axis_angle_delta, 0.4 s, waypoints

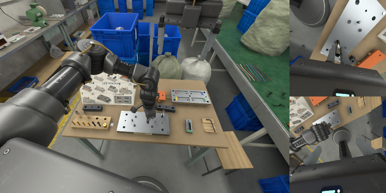R 457 13 588, 0 0 -100, 0 -100 0, 110. L 474 107 160, 0 0 -100, 84 54 0, 15. Base. Camera 125 23 757, 63 19 -76, 29 -96 0

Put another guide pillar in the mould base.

right position: 0.0 0.0 0.0; rotation: 0.99 -0.05 0.13 0.1
left position: 0.9 -9.3 -1.7; rotation: -0.26 0.61 0.75 0.4; gripper: 0.0
